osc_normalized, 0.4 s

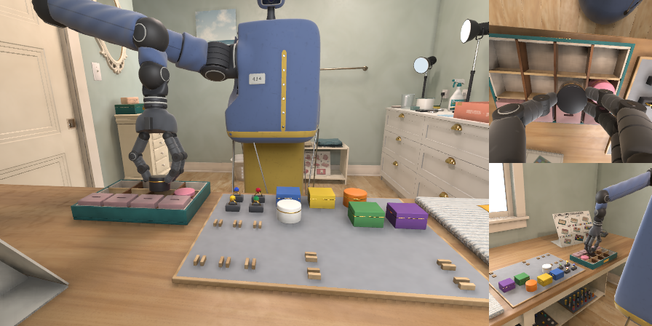R 600 -280 849, 15 1 -99, -1 100 0, 46, tips 0 -34 176, 15 34 177, -15 34 178. Base. Camera 1246 64 1059, -95 -16 -26, -15 99 -2

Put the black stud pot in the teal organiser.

[-0.004, -0.001, -0.065, 0.015, 0.008, 0.001, 0.59, 0.000, 0.000, 0.000, 0.000, 0.000, 0.000, 0.000, 0.000, 0.000, 0.000, 0.000, 0.000]
